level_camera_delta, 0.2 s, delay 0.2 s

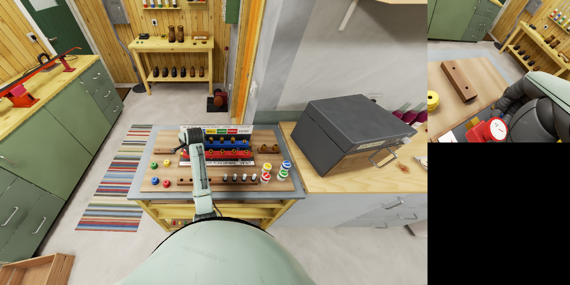R -152 687 550, -1 100 5, -43 -5 90, 31, tips 19 30 148, 30 81 149, 8 80 149, -13 51 68. Base. Head 7 49. Camera 1681, 0 75 66, 100 0 0

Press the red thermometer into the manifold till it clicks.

R500521500497500500485t503529490i499489497m500486495r500500500 B500500500 E500500
